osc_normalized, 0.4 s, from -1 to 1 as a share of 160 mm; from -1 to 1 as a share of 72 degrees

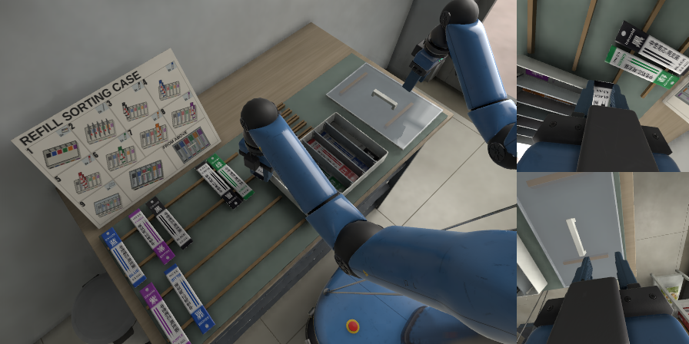R 376 -402 108, 10 -2 -99, -15 -99 0, 44. L 536 97 82, 0 2 -100, 100 9 1, 33. Base. Camera 246 395 830, 35 -34 -87, -76 -65 -5

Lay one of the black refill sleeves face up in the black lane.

[0.000, 0.000, 0.000, 0.000, 0.000, 0.000, 0.06, -0.109, -0.650, -0.004, 0.010, 0.001, -0.540, 1.00, 0.000, 0.000, 0.000]
